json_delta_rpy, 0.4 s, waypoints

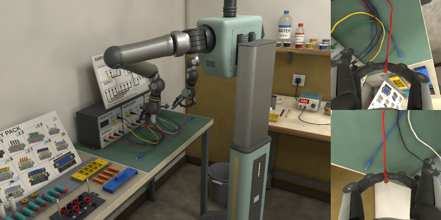R 463 -108 97, 26 2 -97, 53 83 16, 5, tips 0 -12 128, 23 88 140, 0 11 130, -23 77 145. L 314 322 146, 18 18 -97, -93 35 -11, 5, tips 0 12 128, 23 -78 145, 0 -11 131, -23 -77 146. Base. Camera -892 1245 815, 70 -61 -36, -66 -75 -3

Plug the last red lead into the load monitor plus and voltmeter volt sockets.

{"right": {"position": {"x": 63.8, "y": 36.5, "z": -13.3}, "rotation": {"roll": 2.2, "pitch": -1.7, "yaw": 25.2}, "grip": 0.00, "thumb": {"thumb_x": 0.0, "thumb_y": 17.8, "thumb_z": -13.0}, "index": {"index_x": 0.0, "index_y": 0.3, "index_z": 0.1}, "middle": {"middle_x": 0.0, "middle_y": -28.1, "middle_z": -23.0}, "ring": {"ring_x": 0.0, "ring_y": -0.5, "ring_z": 0.2}}, "left": {"position": {"x": 73.1, "y": -81.7, "z": 33.7}, "rotation": {"roll": -0.3, "pitch": -0.9, "yaw": -27.4}, "grip": 0.00, "thumb": {"thumb_x": 0.0, "thumb_y": -9.0, "thumb_z": -5.0}, "index": {"index_x": 0.0, "index_y": 3.1, "index_z": 1.2}, "middle": {"middle_x": 0.0, "middle_y": 17.0, "middle_z": -10.9}, "ring": {"ring_x": 0.0, "ring_y": 3.0, "ring_z": 1.0}}, "base": {"forward": 0.2, "left": 0.1, "turn_left": 0.0}}
